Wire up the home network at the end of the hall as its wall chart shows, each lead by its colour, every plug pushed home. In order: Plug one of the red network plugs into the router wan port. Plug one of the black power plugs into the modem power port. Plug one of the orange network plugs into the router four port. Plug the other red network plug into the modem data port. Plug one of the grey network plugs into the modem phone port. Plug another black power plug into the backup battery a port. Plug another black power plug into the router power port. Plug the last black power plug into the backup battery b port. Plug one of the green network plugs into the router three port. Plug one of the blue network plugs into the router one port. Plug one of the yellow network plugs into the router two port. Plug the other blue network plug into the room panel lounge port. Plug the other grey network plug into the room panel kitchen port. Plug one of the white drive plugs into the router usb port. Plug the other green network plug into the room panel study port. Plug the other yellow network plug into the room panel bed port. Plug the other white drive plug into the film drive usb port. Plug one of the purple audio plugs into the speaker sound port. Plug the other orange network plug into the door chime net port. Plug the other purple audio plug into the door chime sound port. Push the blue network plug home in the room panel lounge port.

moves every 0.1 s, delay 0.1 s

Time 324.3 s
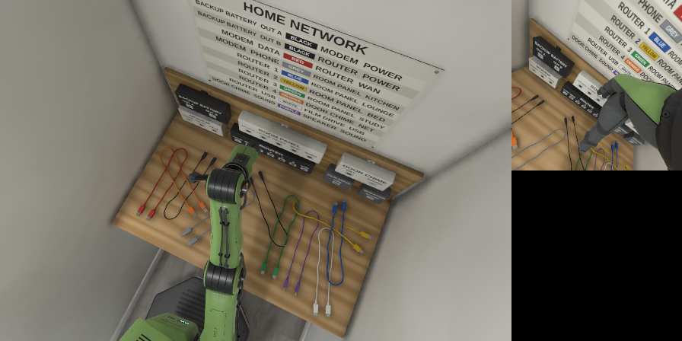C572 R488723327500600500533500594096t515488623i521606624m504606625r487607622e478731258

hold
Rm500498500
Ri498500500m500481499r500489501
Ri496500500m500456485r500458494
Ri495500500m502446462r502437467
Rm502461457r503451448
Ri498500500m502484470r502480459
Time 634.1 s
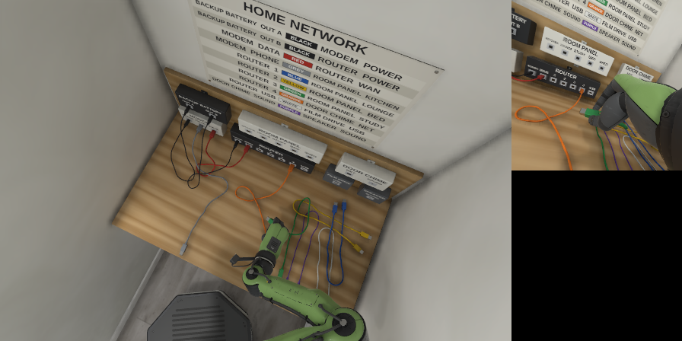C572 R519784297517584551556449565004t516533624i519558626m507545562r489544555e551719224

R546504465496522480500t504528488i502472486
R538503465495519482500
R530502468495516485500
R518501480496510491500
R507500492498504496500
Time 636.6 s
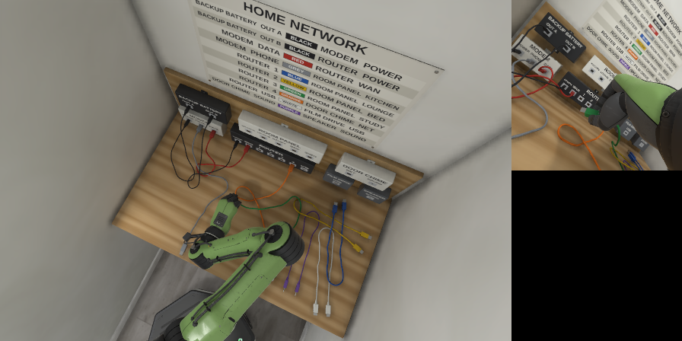C572 R480786320535575555528435570004t517533624i516559626m507545562r489544555e516724276

hold
hold
hold
R500496500e500496500
R500488500e500488500
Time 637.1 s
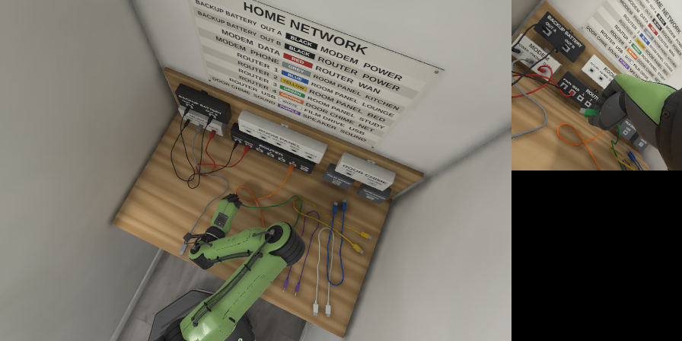C572 R480786319536575555528435570004t516533624i517558626m507545562r489544555e516723276

R500480500e501481499
R500475499e502479498
R500475499e501478499
R500480500e498476502
R500488500e497483503
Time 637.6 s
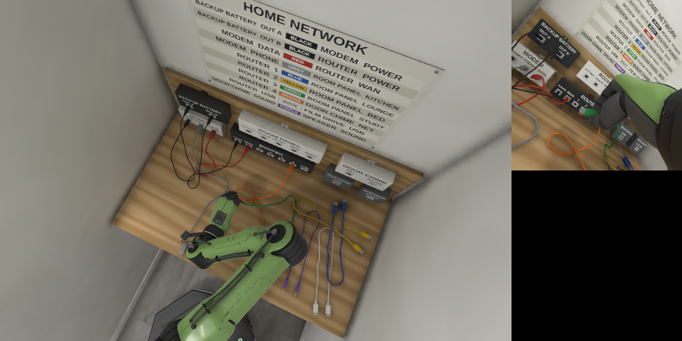C572 R480776319536575555528435570004t516533624i517558626m507545562r489544555e517715276

R500495500
hold
hold
hold
hold
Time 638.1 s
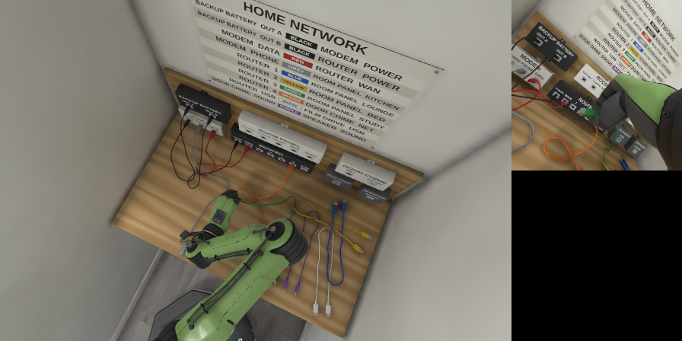C572 R480773319536575555528435570004t516533624i517558626m507545562r489544555e516710276

R501501500502502506500
R502502499504505512500t502513496i501487495
R504503499507508519500
R504503499509510523500
R504503501510512526500
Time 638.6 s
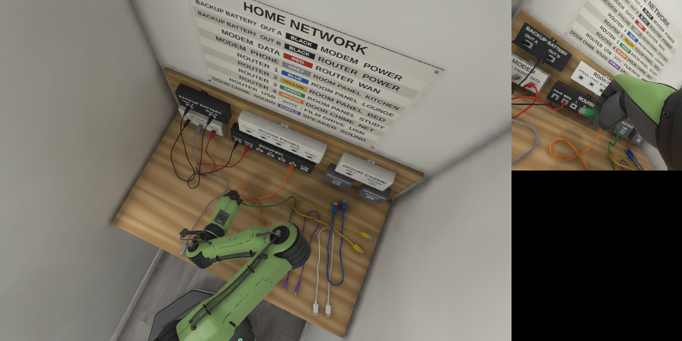C572 R480773319527577558543437564004t517532624i516558626m507545562r489544555e519714274

R506504503511514527500
R514504510513517525500t501515495i502486495
R522504517515520522500t502518494i503483494
R531506522515523519500t501516494i502485494
R537508524514525516500t501513496i501487495
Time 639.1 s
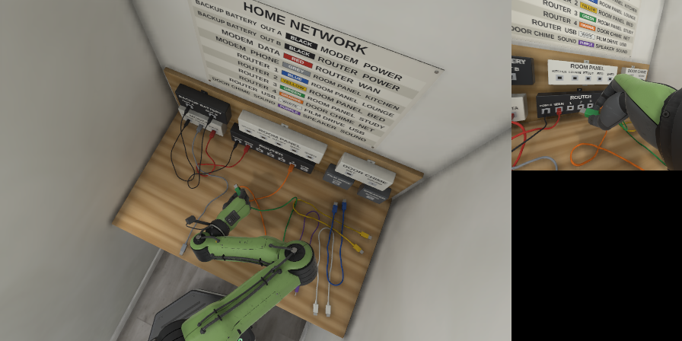C572 R487776325511570571586457529004t517533624i517558626m507545562r489544555e526732262

R540511523512527515500t501514495i501485494
R540515521510528515500t502517494i503483493
R538522519506529515500t502520493i504480492
R533528518502529515500t502523491i504478490
R522533518496525514500t503526489i504475488
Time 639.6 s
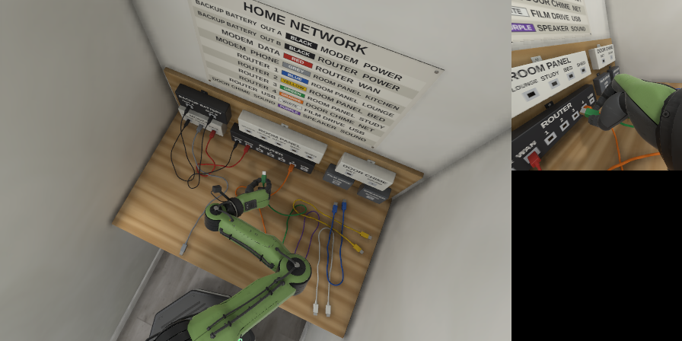C572 R508784337530563572595483475004t517533624i518558626m507545562r489544555e519756259

R512532519491520514500t503528488i502472486
R508522522490513511500
R508511523491505507500t504528488
R509504519494501504500
R507502513497499503500
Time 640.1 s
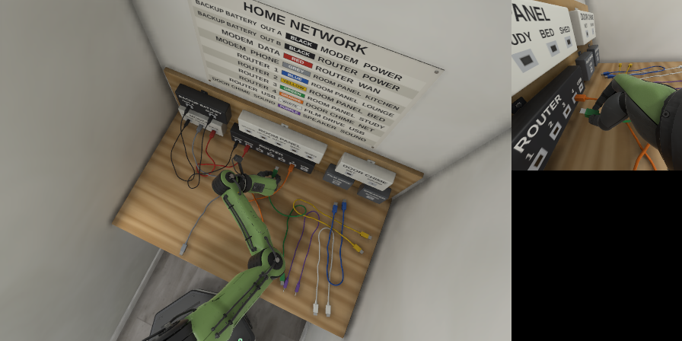C572 R515797347533579553588496452003t516534624i517558625m507545562r489544555e504766267

R503501507499499501500t504525490i504476489
R501500502t503517494i502483494
Rt503512496i502488496
Rt502512496
Rt501512496
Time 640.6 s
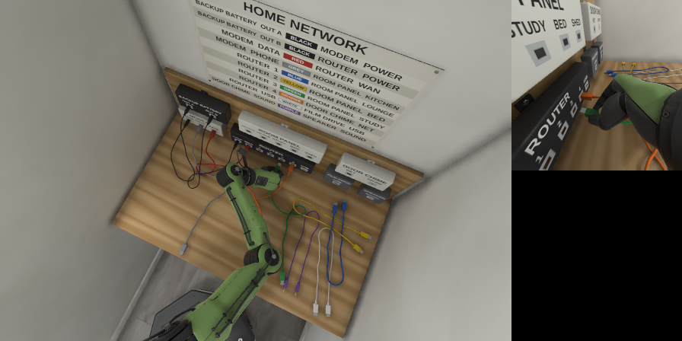C572 R516798350531580552588496453004t518533624i516559626m507545562r489544555e503766268

hold
hold
R500499501
hold
hold
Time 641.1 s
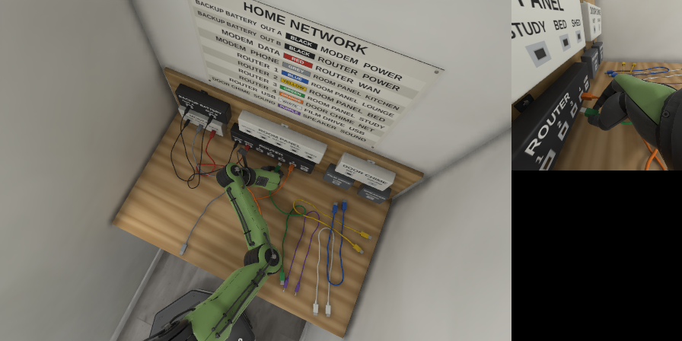C572 R516797350531580552588496453004t518533624i516559626m507545562r489544555e503766268

hold
R502499504494496500500
R504498507489493500500
R503499505491495500500
hold
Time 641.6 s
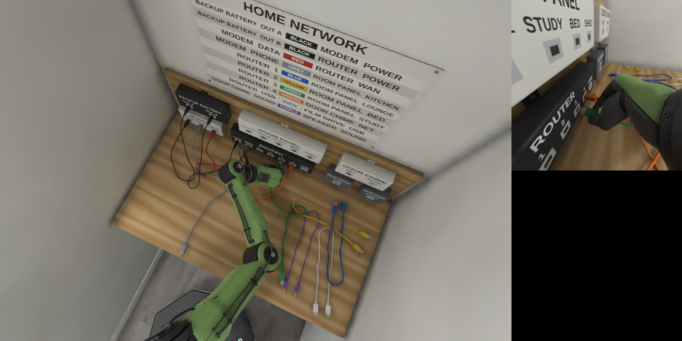C572 R517797352528585545591492459004t518533624i516559626m507545562r489544555e502765270

Rt499512496i502486495
hold
hold
R501500501500499500500
R502499502499499500500
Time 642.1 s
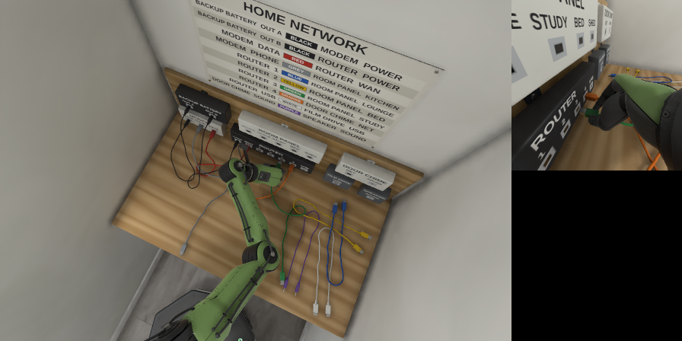C572 R517797352528585544591492460004t516533624i516559626m507545562r489544555e502765270

R502499503
R502499505500500501500
R502500505
R502500504500500501500
hold
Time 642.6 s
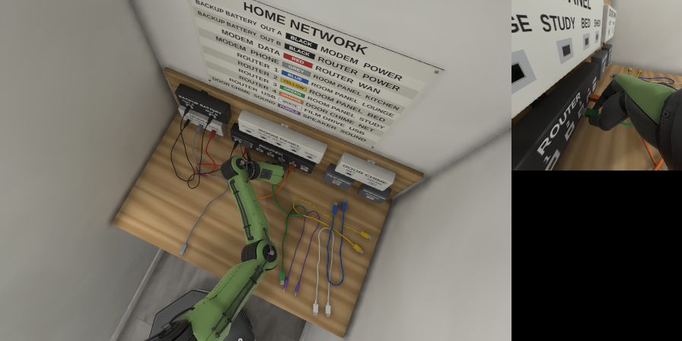C572 R519797354526586544591492460002t516534623i516557625m507545562r489544555e501764272

Rt501512496i502487495
Rt501515495i503484494
R500500501t501518493i503481492
Rt502520492i504479491
Rt502521492i504477490
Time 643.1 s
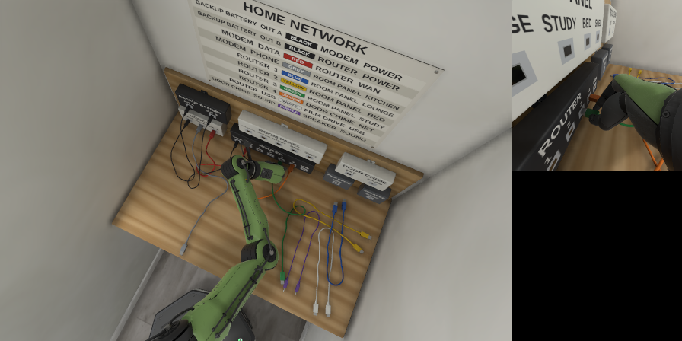C572 R519797354526586544591492460001t517536623i516557625m507545562r489544555e501764272

Rt502523490i505474488
Rt502525489i505473486
Rt502526488i505471485
R500500503t503531484i507466480
R500500505500499501500t503532483i507466480
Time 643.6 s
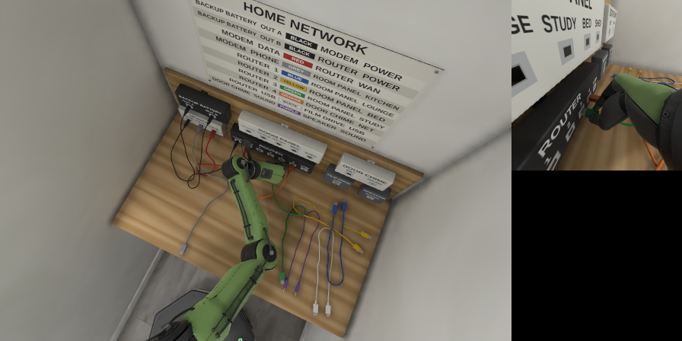C572 R519797354526586544591493460000t517536623i516557625m507545562r489544555e501764272

R500501506
R500501507501499502500
hold
hold
R499501505
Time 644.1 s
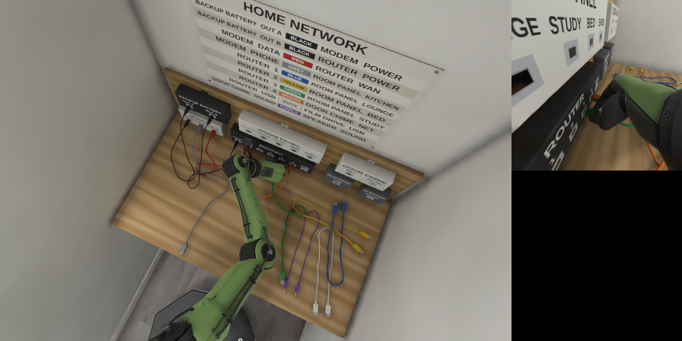C572 R519797355525586544592494460000t517536623i516558625m507545562r489544555e500764273

hold
hold
R499501506
R499500507501499501500
R500500509
R500501510501499502500
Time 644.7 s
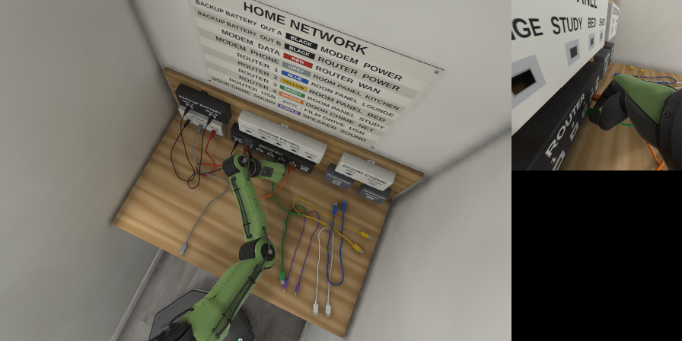C572 R519797356524587544592495460001t516536623i516559626m507545562r489544555e499764273

hold
Ri508462479
R500502507
hold
hold
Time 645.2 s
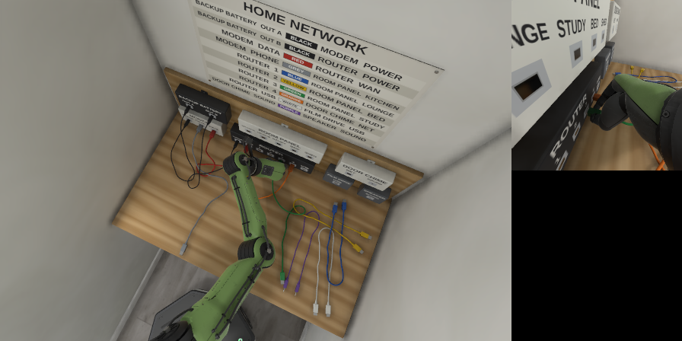C572 R519797356523587544592496460001t514537623i515561626m507545562r489544555e499763274

R500502508
R501501509
R501501510501498501500
R501502510
hold
R501502509
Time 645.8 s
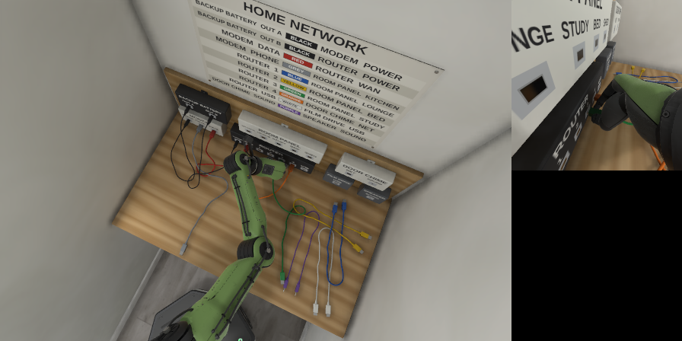C572 R519797357522587544592496461001t513537622i515561626m507545562r489544555e498763275

hold
hold
Rt505527487i507465482
R500501507500498501500t502512496i503484495
Rt500499500i500501500
Rt501498500i500502500
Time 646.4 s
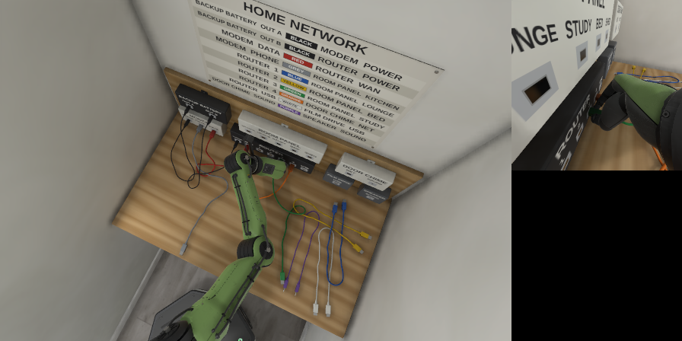C572 R519797358522587544592497461002t512537622i515563626m507545562r489544555e498763275

R500502504501499500500t501497500i500501499
R499501501t501495500i500501499
Rt501495501m500499504r500498504
R499499500t501495501r500499505
R498495497500500499500t501497501i500498499m500499507r501499505
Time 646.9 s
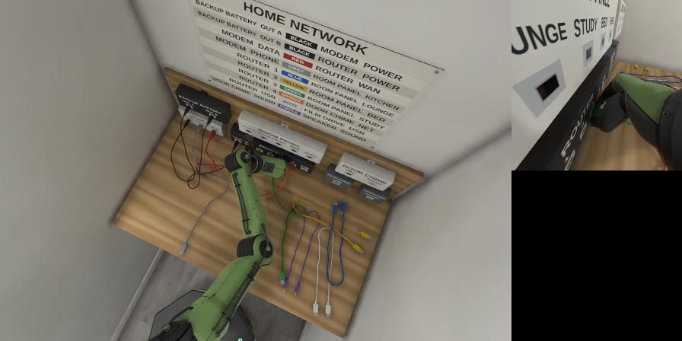C572 R519797360521587545592497462009t513532622i515567626m507545563r489543556e498763275

R496489492500501498500t501498501i501497499m500500504r501499505
R493483486499501496500m500498504r500499505
R490480481500500494500t501499501i501497500m499499504r500498504
R487479478505495490500i500499500
R483480477509488488500
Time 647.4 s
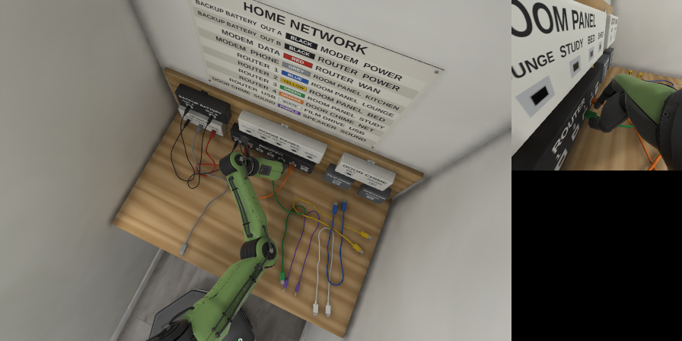C572 R516790353527585546592491462010t515529624i516565625m506542572r490540565e504762271

R478487481507483490500m500501502
R475494488503482494500
R482499495500489498500
R492500500500496500500
hold
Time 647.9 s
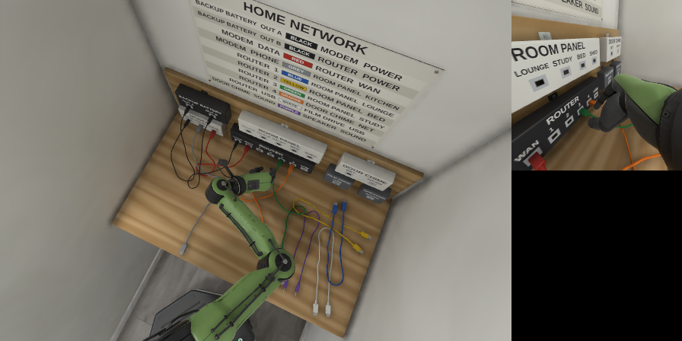C572 R506785347525577559597481484011t515528624i516565625m506543574r490540566e513760264

R500500500
hold
B501500493
B502500480
R501500500 B504500463
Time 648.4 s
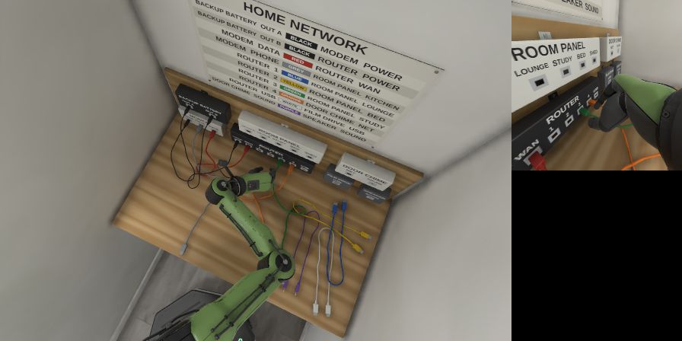C572 R508785346525577559597481482011t515528624i516565625m506543574r490540566e513760263

B505500450
R502500499500500500500 B506500439
B507500432
B508499427
R500500500500500500500 B507499426
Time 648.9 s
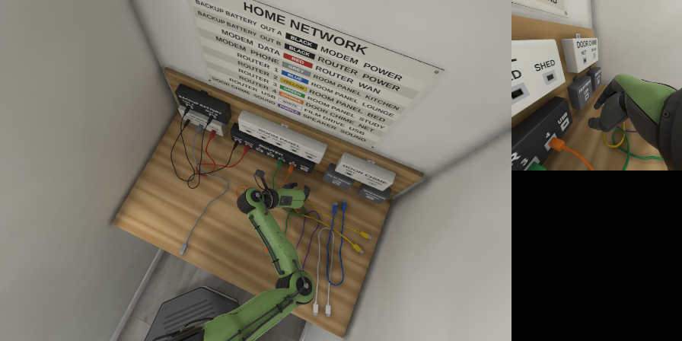C572 R540785329537577552591481463011t515528624i516565625m506543574r490540566e526760249

B507499428
B507499433
B506500442
B505500452
R499499500 B504500466
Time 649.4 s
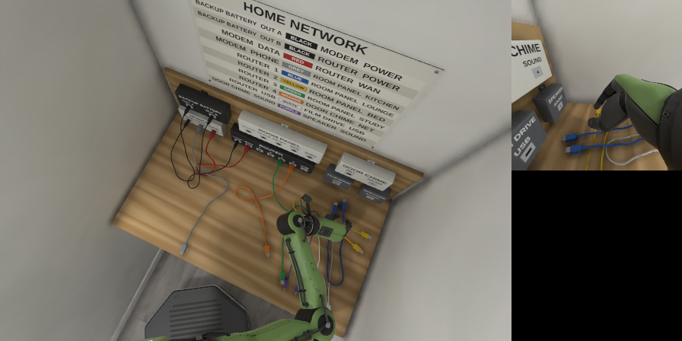C572 R572785301549577541579481442011t515528624i516565625m506543574r490540566e539760226

B502500480
R499499501
hold
R499500500500500500500
hold
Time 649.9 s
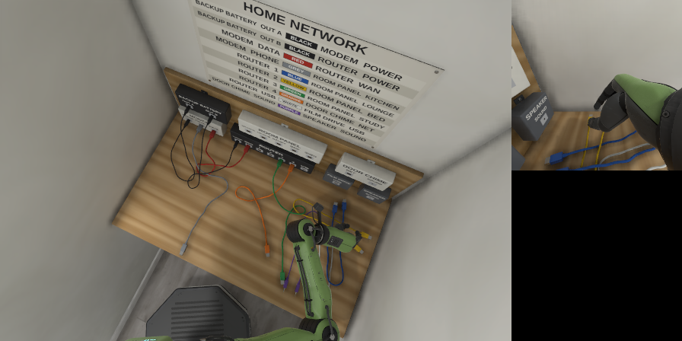C572 R577785294551577539576481438011t515528624i516565625m506543574r490540566e542760219

hold
hold
R498505506502495500500
R495512513504489500500
R493517520508483500500
R491519525511480501500
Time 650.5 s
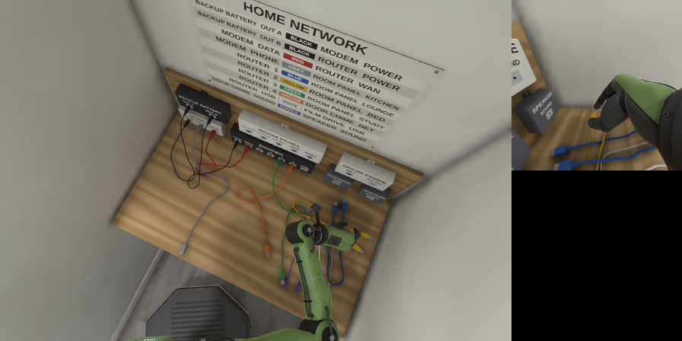C572 R576787297548576545581483443011t515528624i516565625m506543574r490540566e542761218

R487520527512478503500
R485521527512479505500
R489524521506485506500
R495525514500493505500
R499522509497497504500
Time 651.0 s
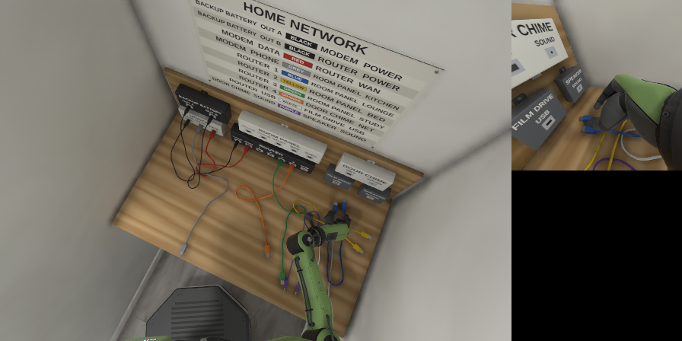C572 R569799311522568570596496473011t515528624i516565625m506543574r490540566e540764212

R501516506497498502500
R501508503498499501500
hold
R500500500
hold
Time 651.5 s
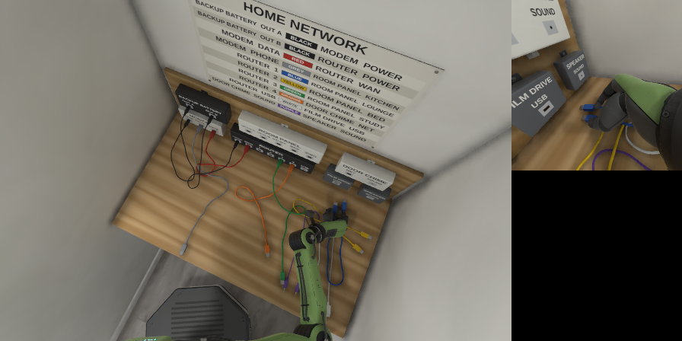C572 R570805314519571568597499475011t515528624i516565625m506543574r490540566e538767214

hold
hold
hold
R500500499
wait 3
R501506502499499501500
R501512504497498501500
R501513504497498501500
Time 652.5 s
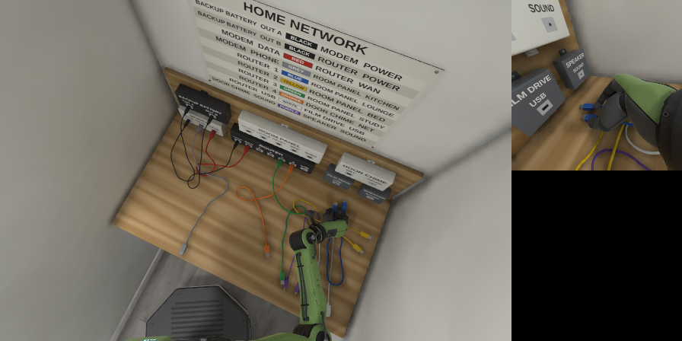C572 R570807314518572567597499476011t515528624i516565625m506543574r490540566e538768214

R501510504498499501500
R501507503499500501500
R500505502499500501500
hold
hold
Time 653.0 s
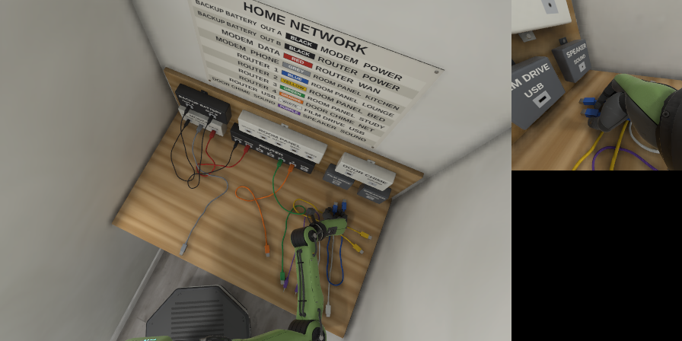C572 R570811315515574565597500477010t516529624i516565625m506543574r490540566e535771216

Rt499499500
Rt499504500i500496500
hold
Rt499504500i500496500
Rt499505500i500496500
Ri500496500
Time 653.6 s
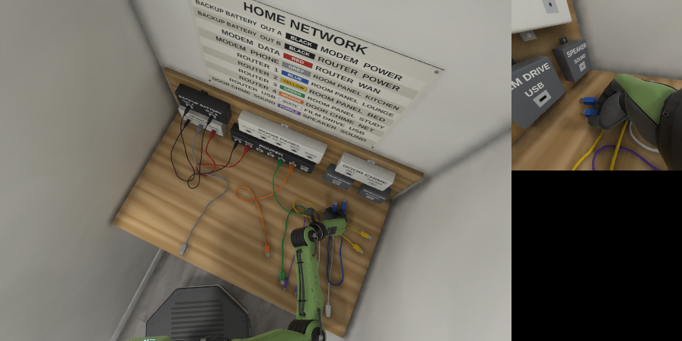C572 R570811316515574565597500477005t516532625i516561625m506543574r490540566e535771216

Rt499505499i501496499
Rt500516494i502485494m500500498r500501498
Rt501526489i504476489m500500497r500500497
Rt502529487i505474487m500500497r500500497
Rt501526489i503476489m500500497r500500497
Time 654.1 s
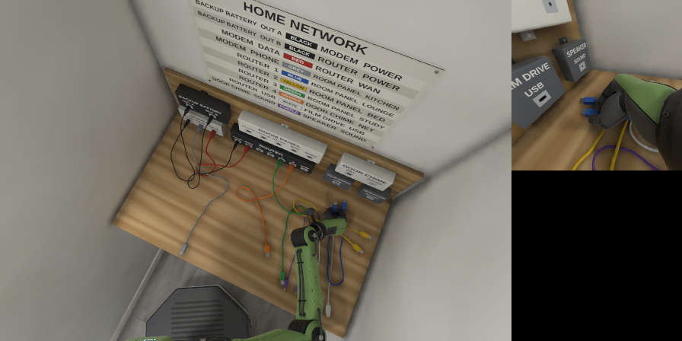C572 R570811316515574565597500477002t517535624i519559625m506543571r490540563e535771216

Rt500517494i500483493m500500497r500500497
Rt500512496i500487496m500500497r500500497
Rm500500497r500501497
R500498499m500500497r500501497
R500491498502500499500t501515495i502485494m500500497
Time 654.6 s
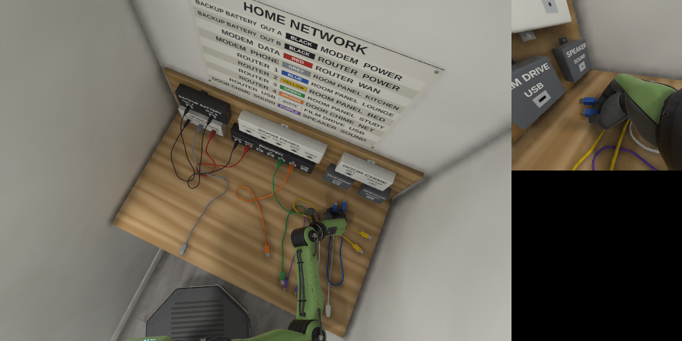C572 R570811315516574565597500477003t516534624i516560626m506544567r490541558e535771216

R499481496504501498500t501513496i502487495m500500497r500501498
R496472491506502497500m500501498
R487469485507501497500m500501498r500501499
R468476478i502487495r500501499
R451485476499500501500t502517494i503484494
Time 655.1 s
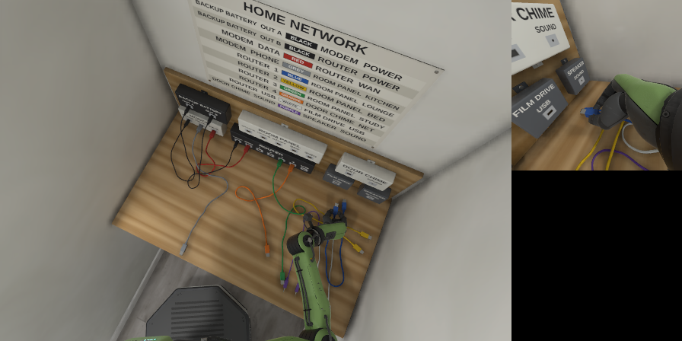C572 R567799311520568571597497475003t516534624i516560625m506545563r490542556e541763211

R441489486493499503500t502520493i504481493
R438491499489497506500t502523491i504478491
R437491507488494508500t502525490i503475489
R448488507490495508500t503528488i502472486
R484480500498504503500t505528488
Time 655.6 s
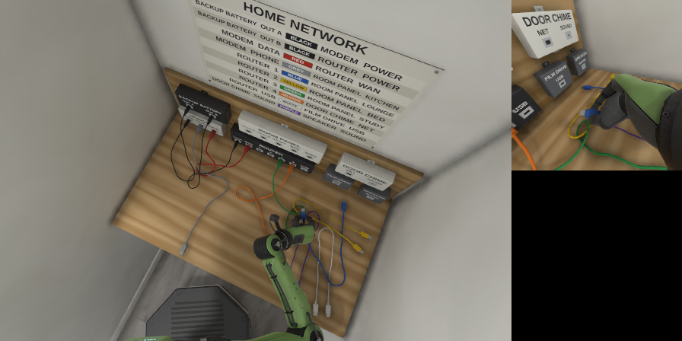C572 R534793306509579560598504481002t514535624i518559625m506545563r490543555e530777216

R520477490504514497500t506527488i503473487
R542482479505519492500t506525490i503476489
R549490472503521490500t505516495i502484494
R551495467500520488500t504513496i501487495
R548498466498518487500t503516494i501484494
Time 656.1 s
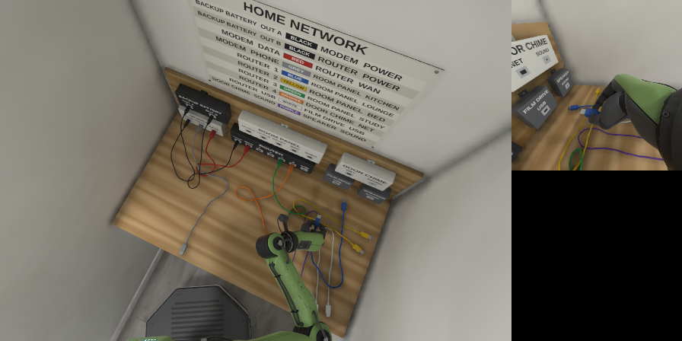C572 R551785297534574558589495454003t517534624i517559625m506545563r490543555e538767215

R543500468498515487500t501514495i501487495
R534501475498510489500t501517494i503484494
R518500486498505494500t500514496i502487496
Rt500515495i503486495
Rt499513496i502487496
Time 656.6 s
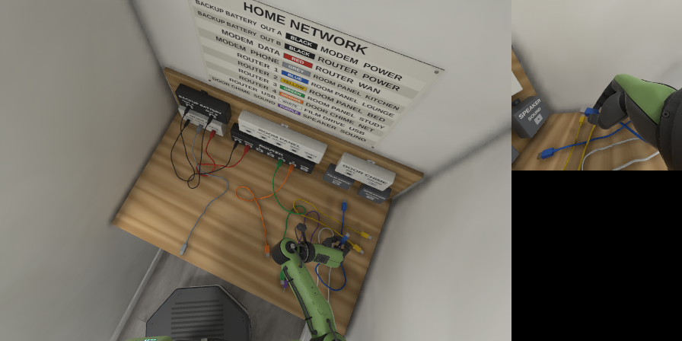C572 R569785285556567548576479439003t518534624i516560625m506545563r490543555e546754209

hold
hold
hold
B500500502
B500500510
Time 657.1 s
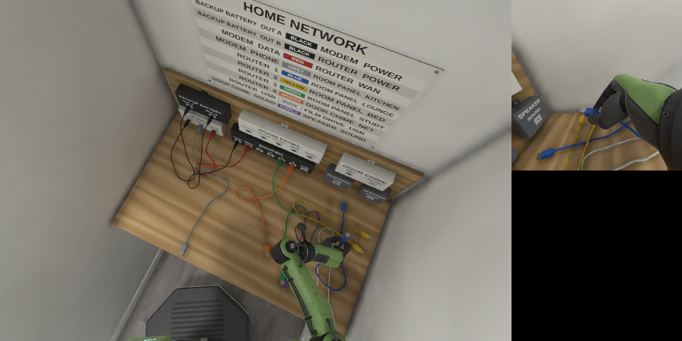C572 R568785285557568547576479439003t518534624i516560626m506545563r490543555e546754209

B500500523
B500500537
R499499501 B500500549
R499499501 B500500559
B500500568
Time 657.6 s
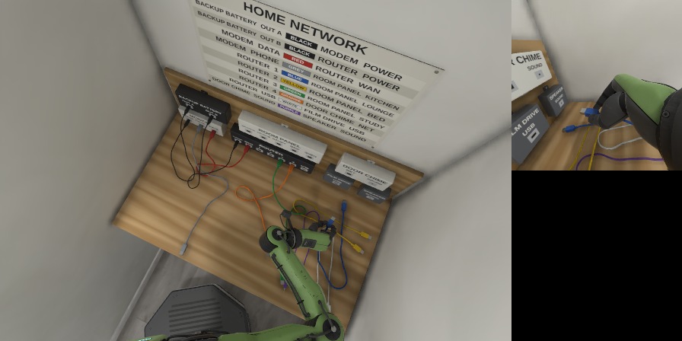C572 R553785304549568555584479451003t517534624i516560626m506545563r490543555e541754226

R499500501 B500500573
B500500576
B500500577
B500500575
B500500571
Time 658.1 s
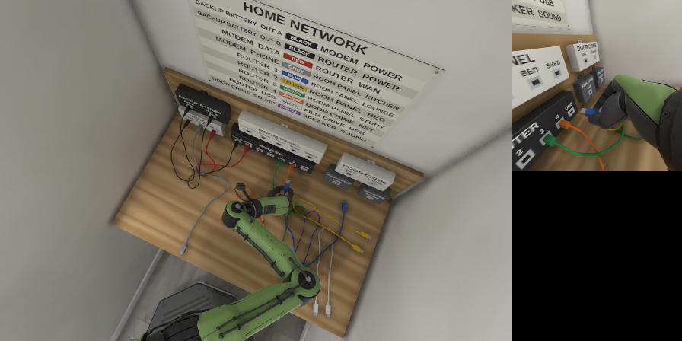C572 R515785334532568566595479476003t517534624i516560626m506545563r490543555e526754256

B500500564
B500500554
B500500543
R501500499 B500500531
B500500518
